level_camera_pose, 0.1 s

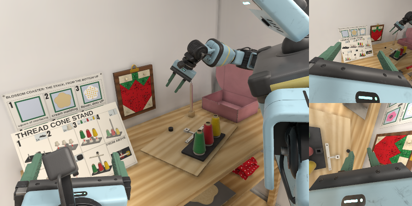R 60 338 950, -56 82 9, -77 -56 30, 40. L -141 215 273, -32 7 95, 92 27 29, 110. Base. Camera 633, -3 40 92, 100 8 0
R515585488444582509423444530040 L465554318468507595592527529110 B500500500

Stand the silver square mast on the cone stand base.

R522586498451586513414450506040
